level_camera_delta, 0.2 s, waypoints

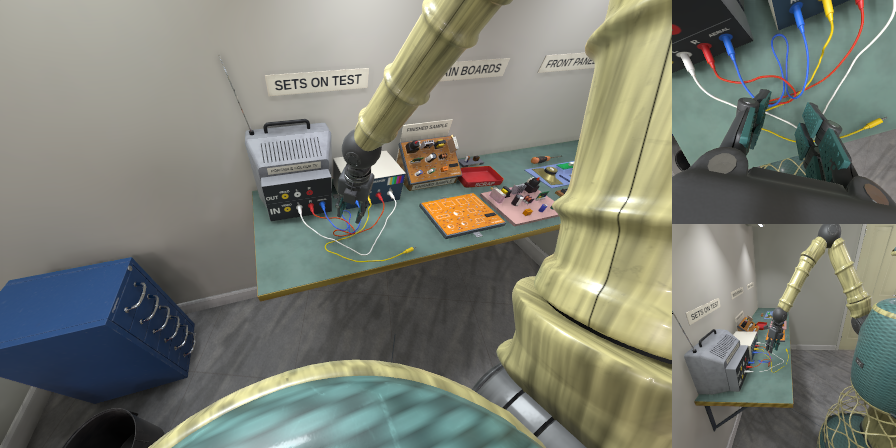R 45 485 547, -5 98 22, 93 12 -34, 44. Camera 614, 0 70 71, 100 0 0

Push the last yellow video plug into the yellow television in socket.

R550504482494526500500
